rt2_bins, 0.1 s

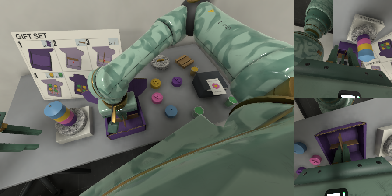R 326 -56 93, 3 0 -100, 27 96 0, 2. L 357 192 175, -14 -49 -86, 96 -28 1, 30. Base. Camera 121 -36 518, 45 -28 -85, -53 -85 0

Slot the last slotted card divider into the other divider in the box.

0 128 128 126 128 128 128 255 128 128 128 128 128 128 185 128 128 128
